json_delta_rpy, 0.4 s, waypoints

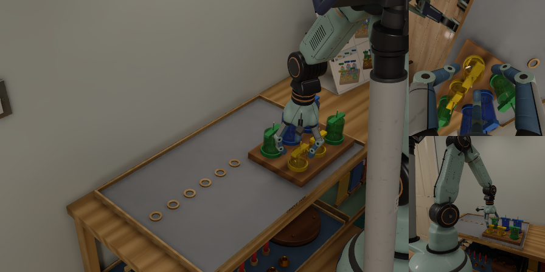R 302 -103 100, 0 0 -100, 100 5 0, 65, tips 0 -43 147, 33 20 146, -34 20 146. Base. Camera -315 882 948, 57 -58 -58, -72 -70 -1

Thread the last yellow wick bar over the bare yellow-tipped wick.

{"arm": {"position": {"x": 0.1, "y": -0.1, "z": 0.0}, "grip": 0.64, "thumb": {"thumb_x": 0.0, "thumb_y": -10.9, "thumb_z": 0.3}, "index": {"index_x": 13.7, "index_y": 7.5, "index_z": 0.0}, "middle": {"middle_x": -12.0, "middle_y": 7.0, "middle_z": 0.0}}, "base": {"forward": -0.2, "left": 0.2, "turn_left": 0.0}}
